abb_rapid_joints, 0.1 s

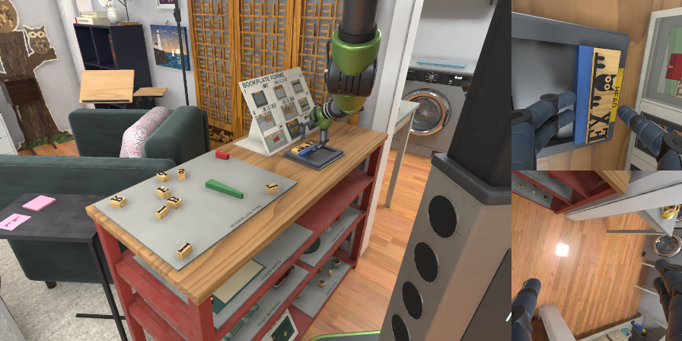R joints 18 -17 125 0 -110 0, 412 -330 221, 59 -19 -78, 75 -24 62, 126, tips 0 -75 146, 12 74 147, -12 74 147. L joints -23 17 53 -69 -59 -82, 611 137 55, 28 24 -93, 69 62 37, 48, tips 0 33 145, 12 -32 147, -12 -32 147. Torso joints 836. Base. Camera -462 428 527, 87 -7 -48, -8 -100 0
T_ROB_R: MoveAbsJ [18.3,-16.9,125.4,0.0,-110.1,-0.3], vmax, fine, tool0;
T_ROB_R: g_MoveTo 126.1;
T_ROB_R: Set_thumb [0.0,-74.9,145.6];
T_ROB_R: Set_index [11.5,73.7,146.7];
T_ROB_R: Set_middle [-11.5,73.7,146.7];
T_ROB_L: MoveAbsJ [-23.4,17.1,52.7,-68.5,-58.9,-81.7], vmax, fine, tool0;
T_ROB_L: g_MoveTo 47.9;
T_ROB_L: Set_thumb [0.0,32.8,145.3];
T_ROB_L: Set_index [11.5,-32.2,146.8];
T_ROB_L: Set_middle [-11.5,-32.2,146.6];
Set_torso [835.8];
Set_base [0.0,0.0,0.0];

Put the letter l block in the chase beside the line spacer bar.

T_ROB_R: MoveAbsJ [18.3,-16.8,125.3,0.0,-110.1,-0.3], vmax, fine, tool0;
T_ROB_R: Set_index [11.5,73.6,146.8];
T_ROB_R: Set_middle [-11.5,73.6,146.8];
T_ROB_L: MoveAbsJ [-24.0,18.4,54.8,-65.0,-71.0,-77.8], vmax, fine, tool0;
T_ROB_L: g_MoveTo 47.8;
T_ROB_L: Set_thumb [0.0,33.3,145.3];
T_ROB_L: Set_index [11.5,-31.9,146.8];
T_ROB_L: Set_middle [-11.5,-32.3,146.6];
